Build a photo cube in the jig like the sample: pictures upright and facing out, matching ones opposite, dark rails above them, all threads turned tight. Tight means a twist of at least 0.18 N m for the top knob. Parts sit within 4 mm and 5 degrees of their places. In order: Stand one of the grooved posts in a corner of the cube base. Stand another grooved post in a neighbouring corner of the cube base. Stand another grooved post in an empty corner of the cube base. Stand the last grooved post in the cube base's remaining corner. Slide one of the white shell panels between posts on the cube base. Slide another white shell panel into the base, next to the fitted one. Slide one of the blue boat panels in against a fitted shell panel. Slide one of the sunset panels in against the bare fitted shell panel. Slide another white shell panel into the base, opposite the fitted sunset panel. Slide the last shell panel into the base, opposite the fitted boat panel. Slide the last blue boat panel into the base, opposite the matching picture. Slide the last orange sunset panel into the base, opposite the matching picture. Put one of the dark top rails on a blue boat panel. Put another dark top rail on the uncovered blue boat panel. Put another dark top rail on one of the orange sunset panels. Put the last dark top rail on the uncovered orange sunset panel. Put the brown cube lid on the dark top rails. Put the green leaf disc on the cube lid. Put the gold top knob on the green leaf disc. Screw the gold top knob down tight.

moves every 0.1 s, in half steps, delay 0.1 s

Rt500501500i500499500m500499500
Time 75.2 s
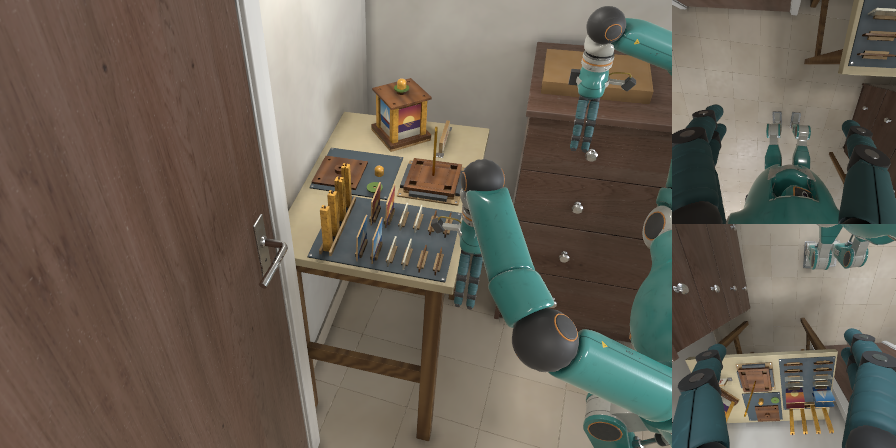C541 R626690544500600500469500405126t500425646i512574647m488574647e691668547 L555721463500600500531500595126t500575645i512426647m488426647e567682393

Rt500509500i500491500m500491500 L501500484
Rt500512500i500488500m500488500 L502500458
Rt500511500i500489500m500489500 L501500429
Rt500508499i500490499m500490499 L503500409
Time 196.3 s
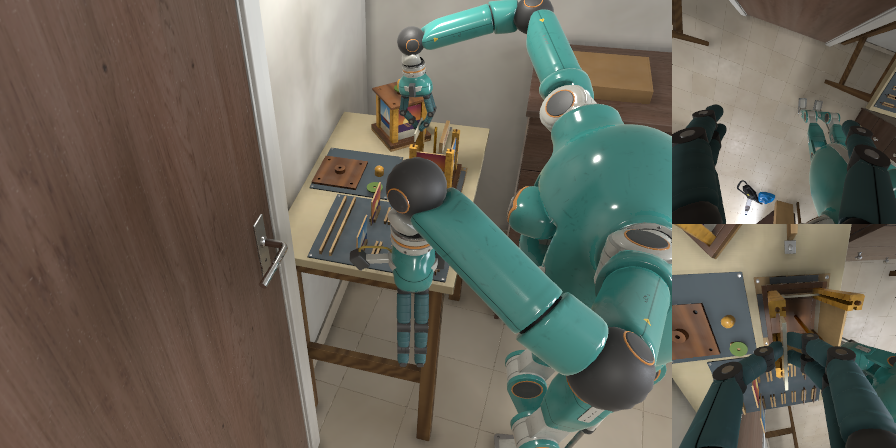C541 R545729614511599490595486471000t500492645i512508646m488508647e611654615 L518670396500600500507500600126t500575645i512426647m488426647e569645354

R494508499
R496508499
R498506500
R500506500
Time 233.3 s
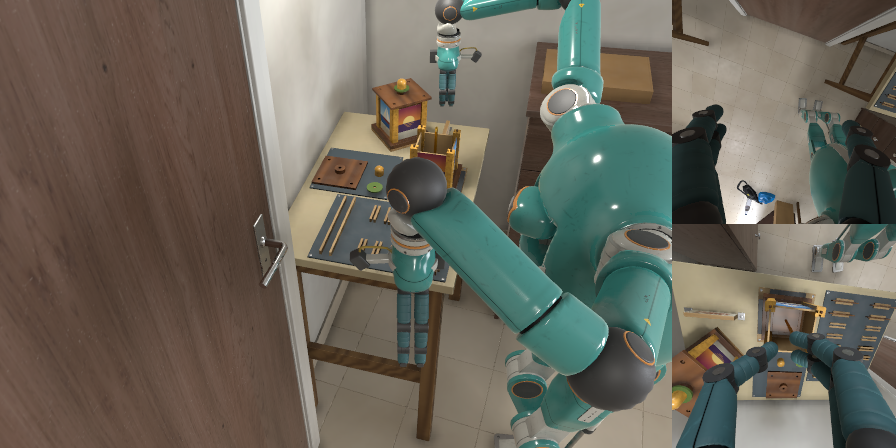C541 R562708612503599490489490401013t500485645i512514646m488515647e634640607 L518670396500600500507500600126t500575645i512426647m488426647e569645354

R497514420500468502500e499508504
R493538405502460502500e486514512
R489552396502454502500e470518517
R487556394502450502500
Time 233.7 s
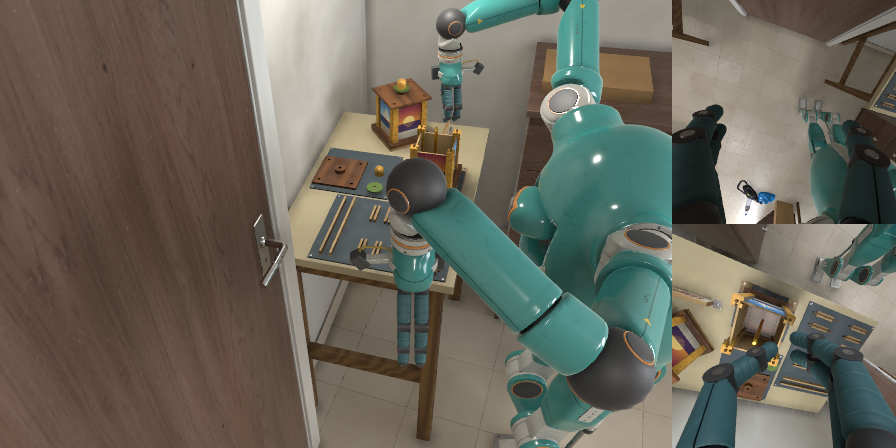C541 R561712594504600492516491402013t500485645i512514646m488514647e633641608 L518670396500600500507500600126t500575645i512426647m488426647e569646354

R485560395500446502500
R483560395500446502500
R483560395500446502500
R483562397500446502500
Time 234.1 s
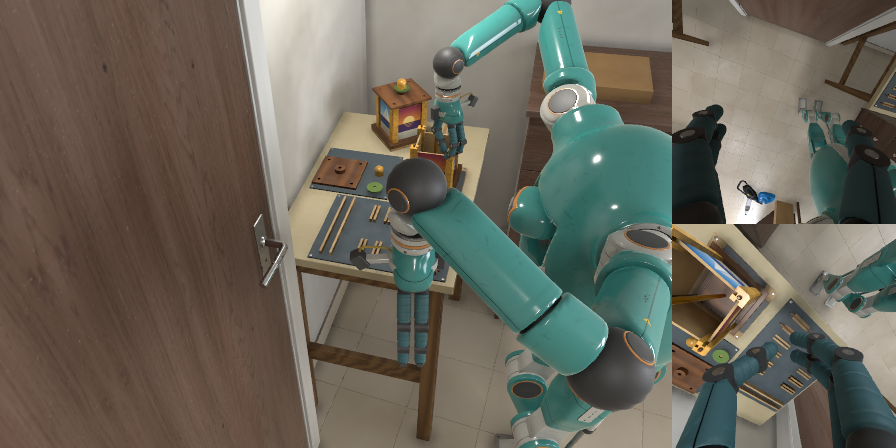C541 R558725571505600494553492415013t500485645i512514646m488514647e620648613 L518670396500600500507500600126t500575645i512426647m488426647e569645354

R480562399500446502500
R480564399500450502500e375582493
R482566399500452502500
R482568401500456502500
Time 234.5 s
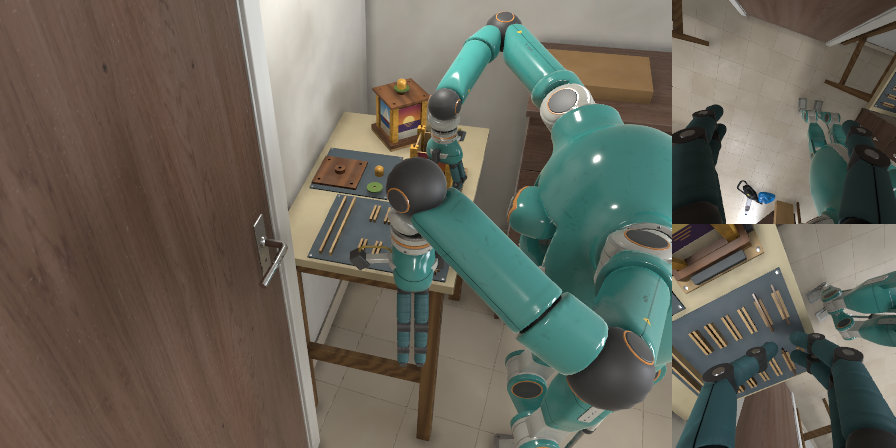C541 R554738550506600496581493442013t500485645i512514646m488514647e594664614 L518670396500600500507500600126t500575645i512426647m488426647e569645354

R481574405500460500500
R484580413500468500500
R487580428500474500500
R492570454
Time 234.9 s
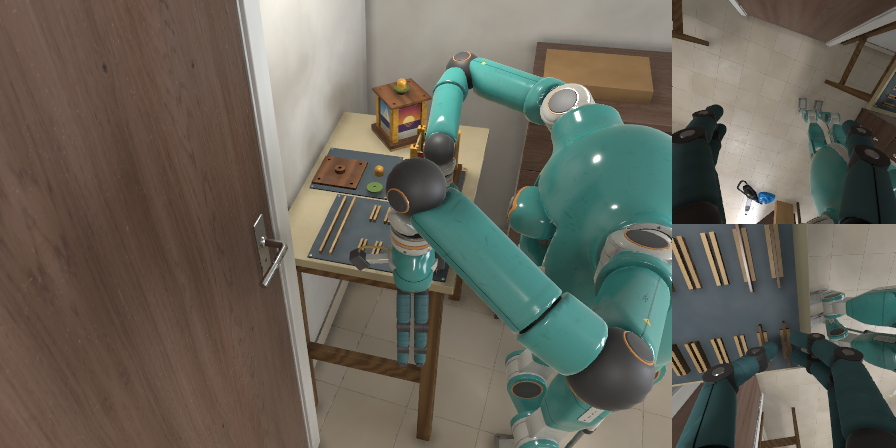C541 R550755530507600498594493466013t500485645i512514646m488514647e570684604 L518670396500600500507500600126t500575645i512426647m488426647e569645354

R496554477500496502500
R500530492
R500512498
hold
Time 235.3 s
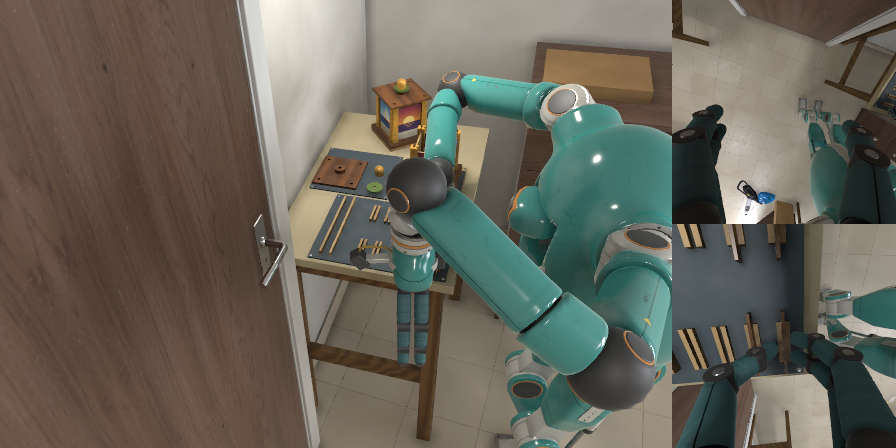C541 R550764525506600499595493470013t500485645i512514646m488514647e565694598 L518670396500600500507500600126t500575645i512426647m488426647e569645354

hold
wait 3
R502508500t500501500i500499500m500499500
R504518501498498500500t500505499i500496499m500496499
R504520501t500501500i500499500m500498500
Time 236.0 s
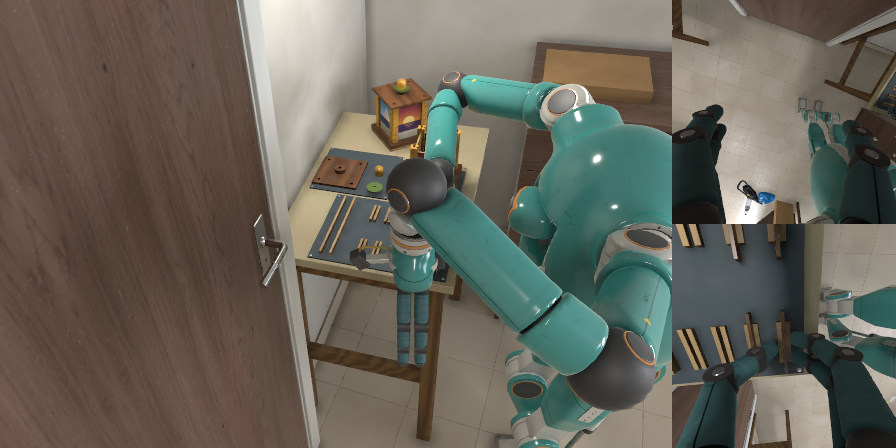C541 R550765525506600498595494470012t500485645i512514646m488514647e565695598 L518670396500600500507500600126t500575645i512426647m488426647e569645354

R502518500t500505498i500495498m500495498
Rt500501500i500499500m500499500e496500497
R500504500t500505499i500496499m500496499
Rt500508497i500494498m500494498
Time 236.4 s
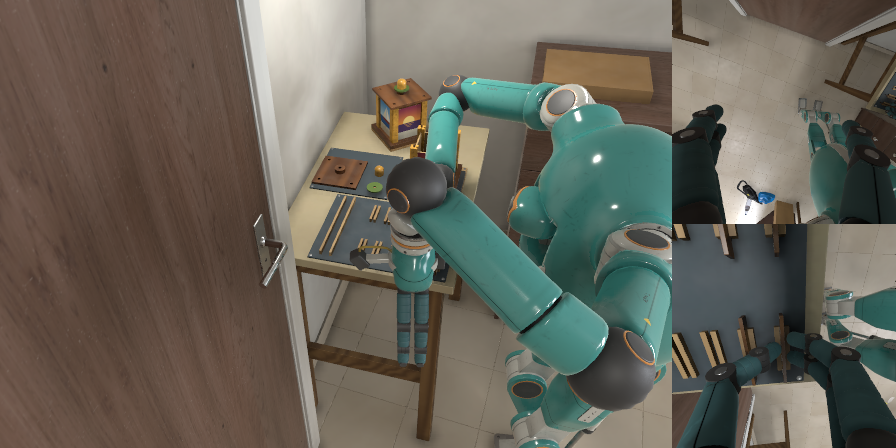C541 R550769525507600497595493471005t500489644i512511645m488510646e566696598 L518670396500600500507500600126t500575645i512426647m488426647e569646354

Rt500499500i500500501m500500501
Rt500496502i500503501m500503501
Rt500495502
Ri500502501
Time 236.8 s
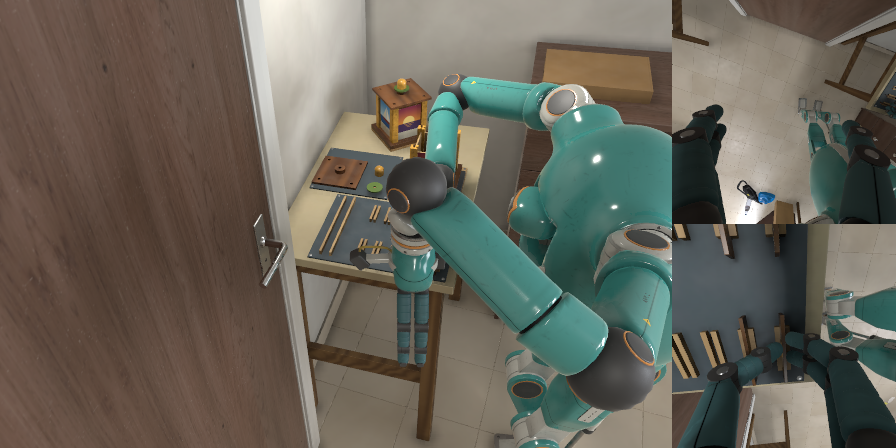C541 R550769525506600497595493471004t500489644i512510646m488510646e566696598 L518670396500600500507500600126t500575645i512426647m488426647e569646354

Rt500503500i500497500m500496500
Rt500505500i500496500
Ri500495500m500495500
Rt500505500i500495500m500495500
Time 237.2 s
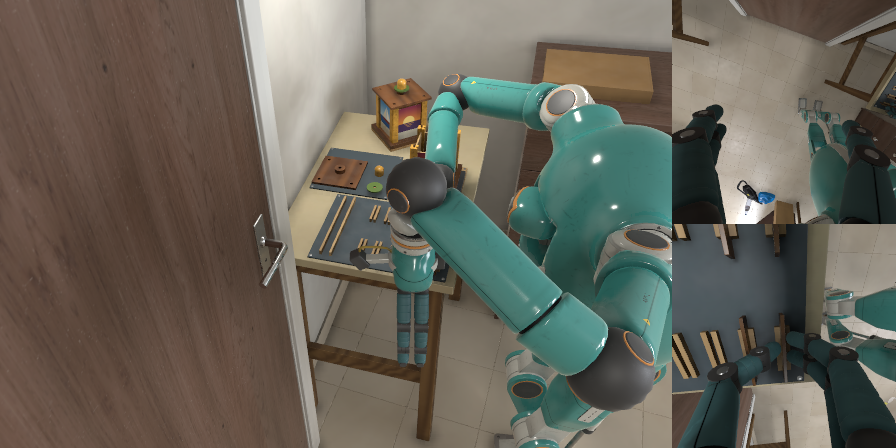C541 R550769525506600497595493471003t500489645i512510646m488509647e566696598 L518670396500600500507500600126t500575645i512426647m488426647e569646354

Rt500501499i500499499m500498499
Rt500504498i500497498m500496498
R502502502t500507497i500495497m500494497
R504502513
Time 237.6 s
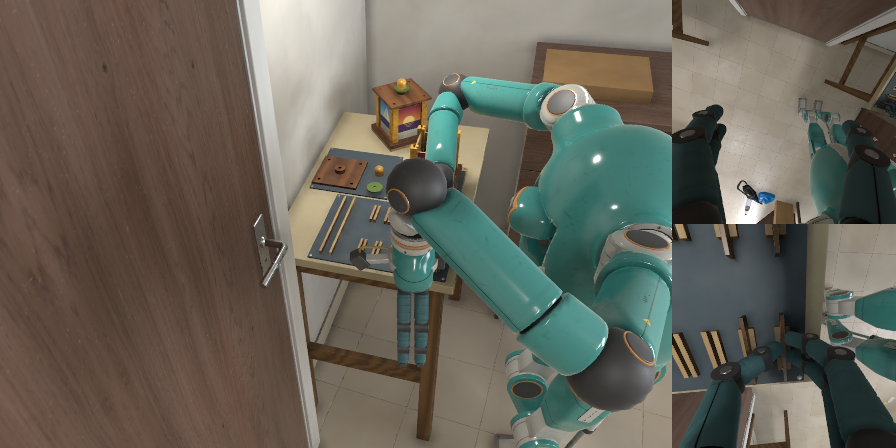C541 R550769525506600497595493471002t500490646i512509647m488509647e566696598 L518670396500600500507500600126t500575645i512426647m488426647e569646354

R507502526
R510502532
R510502534
R510502532
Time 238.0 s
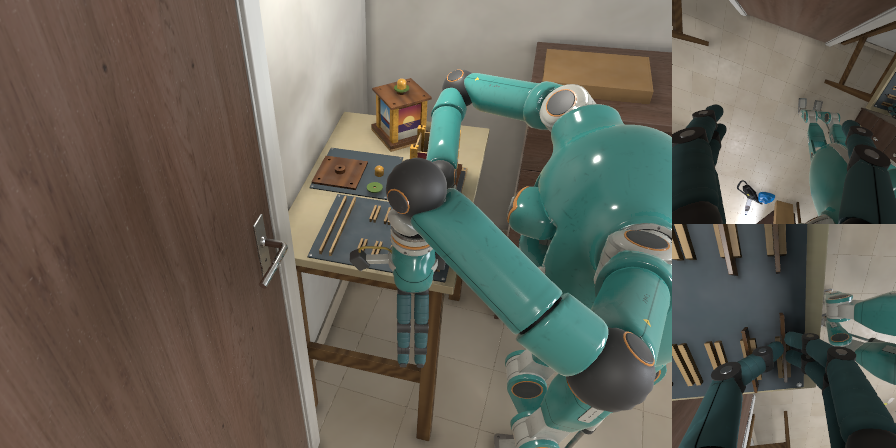C541 R552769529506600497595493471000t500491645i512509646m488508647e569694601 L518670396500600500507500600126t500575645i512426647m488426647e569646354

R509502530
R505500519
hold
hold
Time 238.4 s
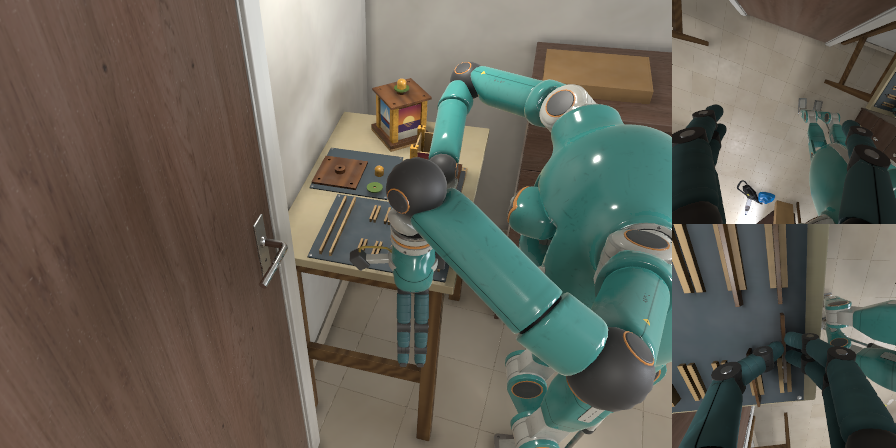C541 R553769535506600497595493471000t500491645i512509646m488508647e574691605 L518670396500600500507500600126t500575645i512426647m488426647e569646354

hold
Rt500503499i500498499m500497499
Rt500501500i500499500m500499500
Rt500498500i500502500m500502500
R500502500t500497500i500503500m500503500
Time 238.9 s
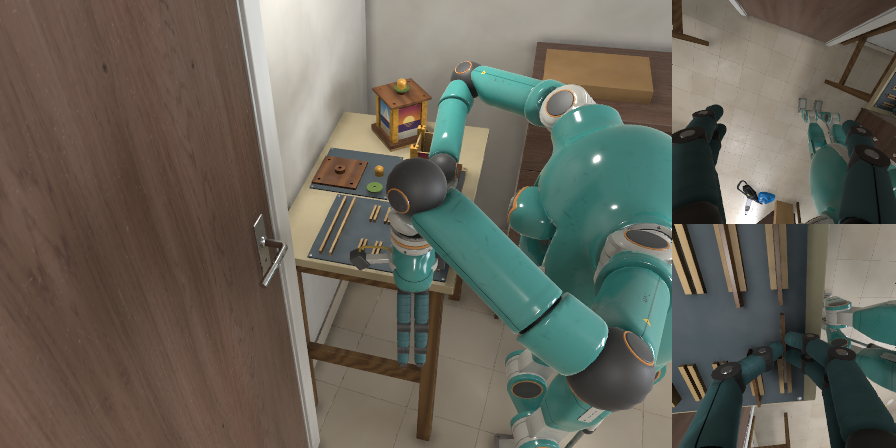C541 R553769535506600497595493471001t500491646i512509646m488508647e574691605 L518670396500600500507500600126t500575645i512426647m488426647e569646354

Rt500496500i500504500m500504500
Rt500495500i500505500m500505500
Ri500503500
hold
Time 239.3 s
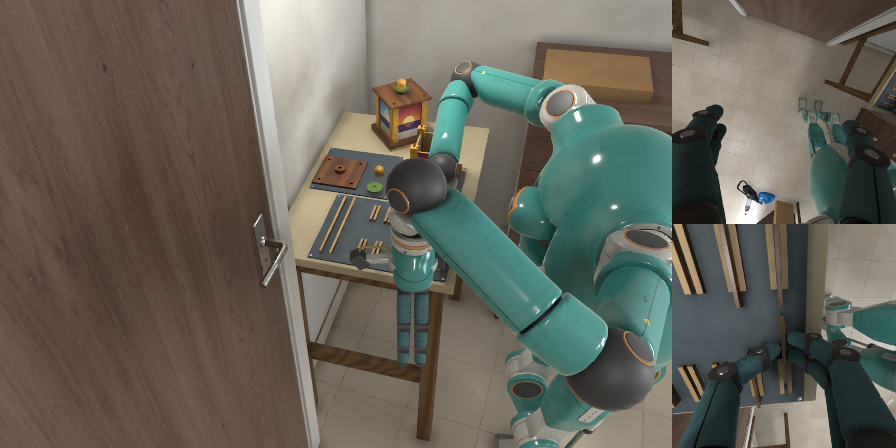C541 R553769535506600497595493471008t500487646i512513646m488512647e574691605 L518670396500600500507500600126t500575645i512426647m488426647e569646354

hold
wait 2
R500502500
R500504500
R500506500
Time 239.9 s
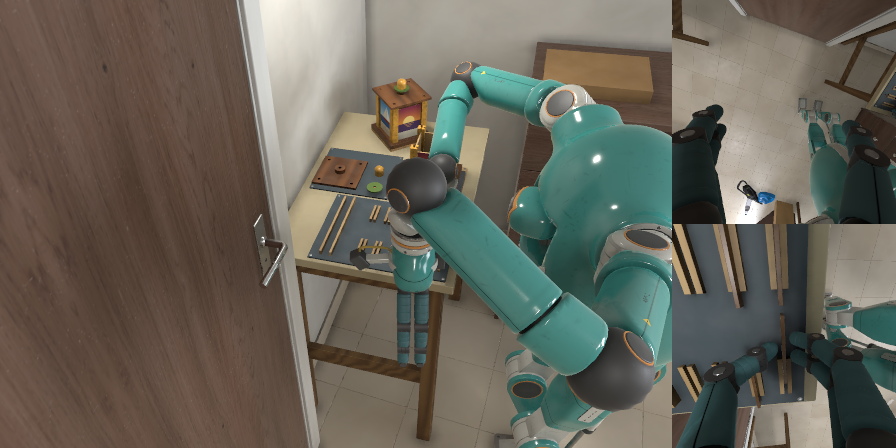C541 R553769535506600497595493471013t500484646i512514646m488515647e574691605 L518670396500600500507500600126t500575645i512426647m488426647e569646354

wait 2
Rt500504500i500496500m500495499
Rt500505500m500494499
Ri500495500m500494500
Rt500505500i500495500m500495500
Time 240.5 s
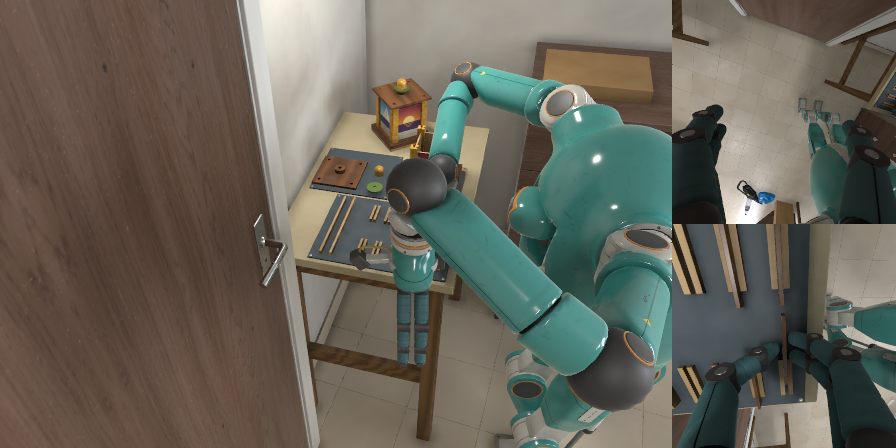C541 R553770535506600498595493471006t500488645i512511646m488511646e574692605 L518670396500600500507500600126t500575645i512426647m488426647e569646354

Rt500505500i500495500m500496500
Rt500501500i500495500m500499500
Rt500502499i500498499m500498499
Rt500505497i500496498m500495498
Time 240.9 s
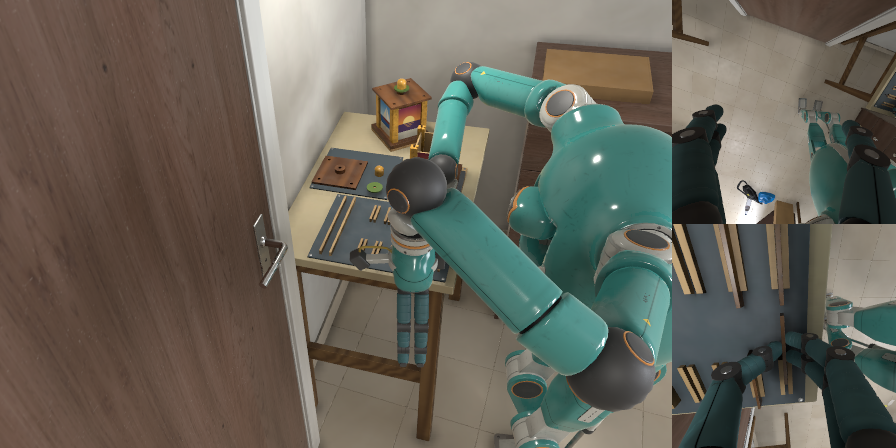C541 R553769535506600498595493471001t500490646i512508647m488509647e574692605 L518670396500600500507500600126t500575645i512426647m488426647e569646354

Rt500509496i500495497m500493497
hold
Ri500494497m500493497
hold
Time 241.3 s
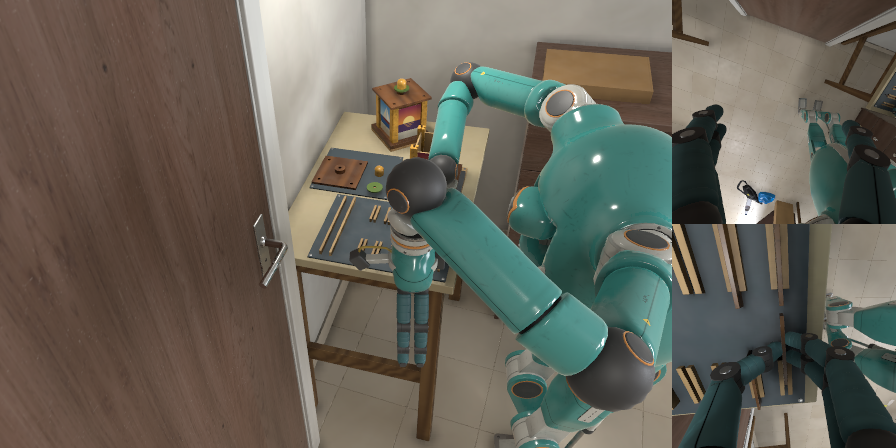C541 R553770535506600498595493471000t500491645i512508646m488508647e574692605 L518670396500600500507500600126t500575645i512426647m488426647e569646354

hold
R500480500
R499456506
R493432525
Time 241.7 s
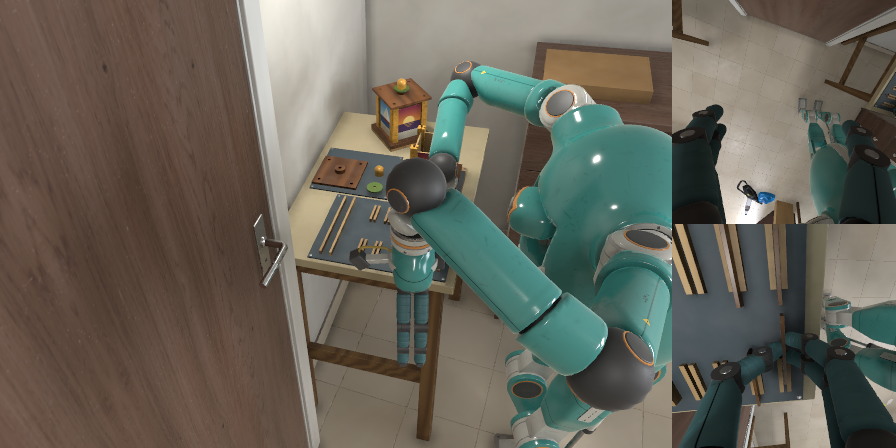C541 R553767535507600497595493471000t500491645i512508646m488508647e574691605 L518670396500600500507500600126t500575645i512426647m488426647e569646354

R490420545
R486416564
R483418578498500500500
R479422588496500499500
